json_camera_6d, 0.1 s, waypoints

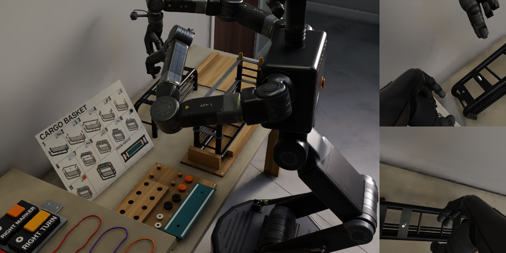R -131 -293 1927, 36 93 10, -51 11 86, 36, tips 15 21 125, 24 72 126, 6 72 125, -10 40 66, -21 39 60. L -113 -188 1763, 1 80 60, 87 30 -40, 22, tips 15 -21 125, 15 -72 126, 7 -44 74, -10 -40 66, -22 -39 60. Base. Camera 1180, 0 -80 -60
{"right": {"position": [-0.131, -0.293, 1.927], "rotation": [-0.781, 0.361, -0.509, -0.507, 0.109, 0.855], "gripper": 0.036, "thumb": [0.015, 0.021, 0.125], "index": [0.024, 0.072, 0.126], "middle": [0.006, 0.072, 0.125], "ring": [-0.010, 0.040, 0.066], "little": [-0.021, 0.039, 0.060]}, "left": {"position": [-0.113, -0.188, 1.763], "rotation": [0.501, -0.522, 0.691, 0.866, 0.296, -0.404], "gripper": 0.022, "thumb": [0.015, -0.021, 0.125], "index": [0.015, -0.072, 0.126], "middle": [0.007, -0.044, 0.074], "ring": [-0.010, -0.040, 0.066], "little": [-0.022, -0.039, 0.060]}, "base": [0.000, 0.000, 0.000]}

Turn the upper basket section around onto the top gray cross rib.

{"right": {"position": [-0.140, -0.282, 1.968], "rotation": [-0.545, 0.498, -0.674, -0.685, 0.199, 0.701], "gripper": 0.036, "thumb": [0.015, 0.021, 0.125], "index": [0.024, 0.072, 0.126], "middle": [0.006, 0.072, 0.125], "ring": [-0.010, 0.040, 0.065], "little": [-0.021, 0.039, 0.059]}, "left": {"position": [-0.105, -0.197, 1.813], "rotation": [0.470, -0.528, 0.707, 0.883, 0.282, -0.376], "gripper": 0.022, "thumb": [0.015, -0.021, 0.125], "index": [0.015, -0.072, 0.126], "middle": [0.006, -0.044, 0.074], "ring": [-0.010, -0.041, 0.066], "little": [-0.021, -0.040, 0.059]}, "base": [0.000, 0.000, 0.000]}
